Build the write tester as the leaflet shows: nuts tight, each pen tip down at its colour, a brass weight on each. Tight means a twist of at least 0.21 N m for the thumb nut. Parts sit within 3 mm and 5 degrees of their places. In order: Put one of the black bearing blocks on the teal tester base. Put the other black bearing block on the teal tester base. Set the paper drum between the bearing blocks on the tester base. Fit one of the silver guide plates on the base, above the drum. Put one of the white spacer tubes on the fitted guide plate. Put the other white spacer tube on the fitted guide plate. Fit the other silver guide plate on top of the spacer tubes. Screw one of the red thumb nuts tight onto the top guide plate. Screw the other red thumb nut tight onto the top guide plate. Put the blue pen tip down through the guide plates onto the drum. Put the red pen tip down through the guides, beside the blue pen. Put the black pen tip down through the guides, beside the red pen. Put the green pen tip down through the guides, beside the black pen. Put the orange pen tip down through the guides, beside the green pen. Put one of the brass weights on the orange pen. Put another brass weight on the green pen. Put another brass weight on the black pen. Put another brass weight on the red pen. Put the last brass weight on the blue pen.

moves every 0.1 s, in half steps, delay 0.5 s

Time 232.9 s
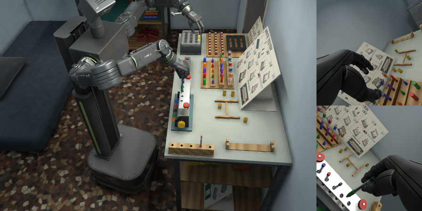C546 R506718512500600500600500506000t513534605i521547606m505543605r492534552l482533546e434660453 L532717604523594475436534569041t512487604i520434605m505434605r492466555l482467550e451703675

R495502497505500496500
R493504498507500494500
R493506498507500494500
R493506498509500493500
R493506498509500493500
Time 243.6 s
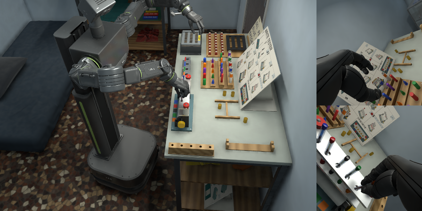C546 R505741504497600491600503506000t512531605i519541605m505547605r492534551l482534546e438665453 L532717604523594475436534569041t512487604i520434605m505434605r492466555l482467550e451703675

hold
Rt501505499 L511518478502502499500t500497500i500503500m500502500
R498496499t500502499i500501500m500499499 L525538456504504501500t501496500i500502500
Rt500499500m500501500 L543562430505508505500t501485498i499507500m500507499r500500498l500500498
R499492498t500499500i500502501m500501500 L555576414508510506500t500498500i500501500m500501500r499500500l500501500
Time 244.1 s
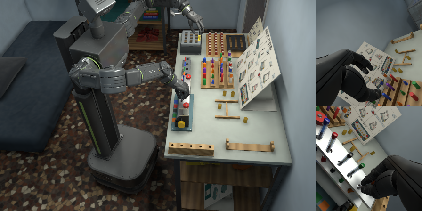C546 R505743504498600492600503506000t512531605i519541605m505547605r492534551l482534546e439666453 L532717604523594475436534569041t512487604i520434605m505434605r492466555l482467550e451703675

R499476498t500498500i500503501m500502500 L561586406511514509500t501489498i499506499m500506499r500500499l500500499
R498454499t500498500i501506502m500503500e485472504 L564590401515516510500t500506501i500498500m500499501r500500501l500500501
R492440494t500495500i500508501m500506500r500500501l500500501 L563590399518520512500
R485438483499500498500t501492500i501515500m500509500r500500502 L563592399520522511500m500497501
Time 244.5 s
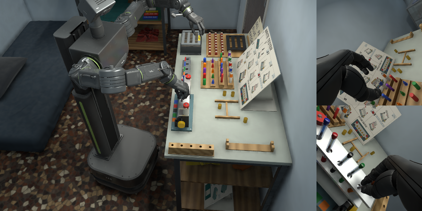C546 R505743504498600491600503506000t512531605i519541605m505547605r492534551l482534546e439666453 L534720601523594475437534570037t512485604i520436605m505435605r492466555l482467550e454702674

R471444456501500496500t501495500i500513499m500506500l500499503 L563592399520524511500
R455452427502500493500i500508499r500500502 L563594397520524511500e612508382
R440460403504500491500i500503499r500500502 L563594397519522509500e603512370
R430466391505500488500l501500501 L561594400519518507500
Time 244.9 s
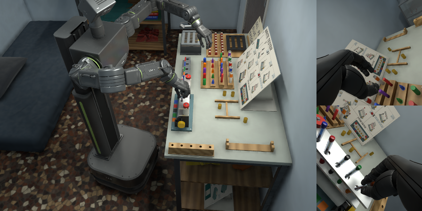C546 R505740504498600491600503506005t512529605i519543606m506549605r492534551l482534546e437665453 L544733587516597479440526576024t513477603i519440605m505440605r492466555l482467549e471699667

R427470386506500484500r500500502l501500501e357566413 L559596405516516506500
R426474384505500480500r500500501e348594416 L554596410514512504500
R426478382504500478500e341614430 L542588428509510502500
R423480380506500478500 L530574450
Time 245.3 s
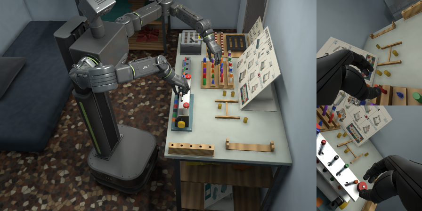C546 R502731498500600492600501506021t512523605i519556606m506557605r492534553l482533548e428661448 L554749571506599489450513585034t513484605i520437605m505437606r492466555l482467550e490700650

R423480380506500478500 L516548475
R424480382506500478500 L506524490
R424482384504500478500
R426482384505500480500 L498502501500500500500
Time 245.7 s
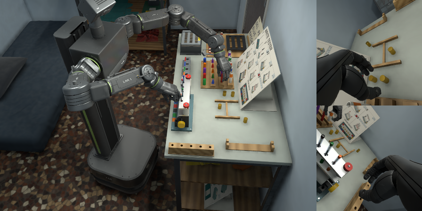C546 R491725480509599495599492506021t513522605i519556605m506557605r492534555l482532550e406669434 L564764556500600498458502591034t513484605i520437605m505437606r492466555l482467550e503704628

R428482383504502484500
R431484386503502487500e424584534
R440486403502500491500e452564528
R452488426500500494500
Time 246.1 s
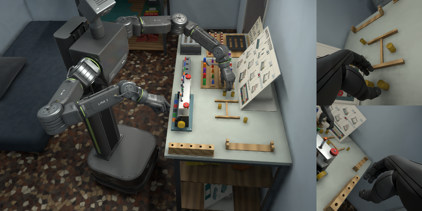C546 R479722461522598499598478505021t513522605i519556605m506557605r492534555l482532550e379690428 L568774549500600500461500592034t513484605i520437605m505437606r492466555l482467550e506711618

R469492455
hold
hold
hold
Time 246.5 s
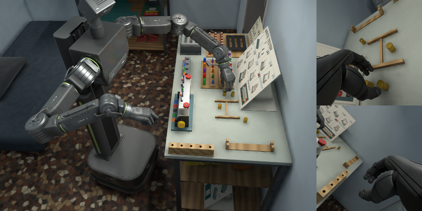C546 R468719442532595501595468504021t513522605i519556605m506557605r492534555l482532550e361707433 L568775549500600500461500592034t513484605i520437605m505437606r492466555l482467550e506711617

L499498502
hold
hold
hold
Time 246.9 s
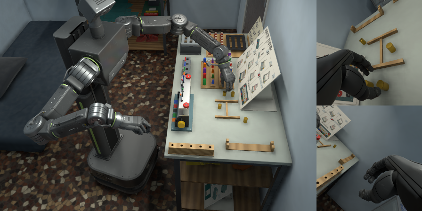C546 R462718432534594502594466504021t513522605i520556605m506557605r492534555l482532550e357713436 L568775549500600500461500592034t513484605i520437605m505437606r492466555l482467550e506711617

R501498504 L501498504
hold
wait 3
L497522503
L497544505
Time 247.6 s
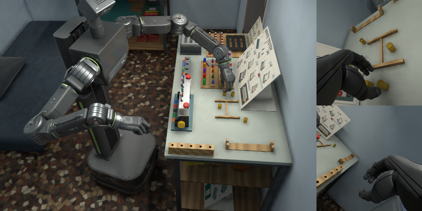C546 R462718432534594501594466504021t513522605i520556605m506557605r492534555l482532550e357713436 L568774549500600500461500592034t513484605i520437605m505437606r492466555l482467550e506711617

L497556505
R499498502 L499554504t500497500i500502500m500503500
L499538502t500491500i500508500m500509500
L498522501t500488500i500511500m500513500
Lt500488500i500512500m500512500
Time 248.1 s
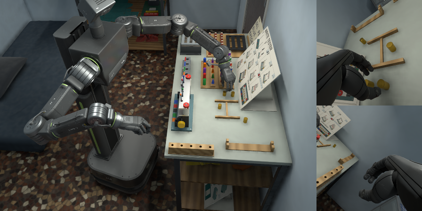C546 R462718432534594501594466504021t513522605i519556605m506557605r492534555l482532550e357713436 L568775550500600500461500592034t513484605i520437605m505437606r492466555l482467550e506711617

Lt500496500i500505500m500506500
Lt500498499i500501500m500502499
Lt500493497i500501499m500503498r500500499l501500499
L499500502t501490497i499503499m500504498r500500497l501500498
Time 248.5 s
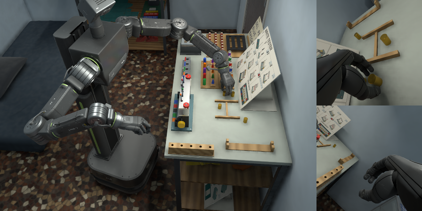C546 R462718432534594501594466504021t513522605i520556605m506557605r492534555l482532550e357713436 L568784550500600500461500592028t513481605i520439605m505440606r492466555l482467550e505716615

Lm500504498
Li499504499m500505498l500500498
Lr500500498l500500498
L496488501r500500498
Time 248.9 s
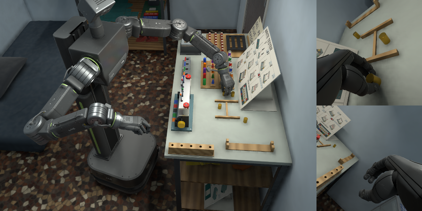C546 R462718432534594501594466504021t513522605i520556605m506557605r492534555l482532550e357713436 L568785550500600500461500592015t513476605i520447606m505448606r492466555l482467550e505717614

L493470498
L480446489500496500500r500500498l500499498
L461428473500494500500e506442523
L441416460500490500500
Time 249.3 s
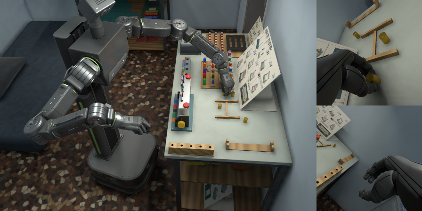C546 R462718432534594501594466504021t513522605i520556605m506557605r492534555l482532550e357713436 L568785550500600500461500592014t513474604i519447606m506448606r492466553l482467548e505717615

L425412448500488500500r500499498l500499498
L418412444500484500500
L412412439500480500500
L410414438500476500500
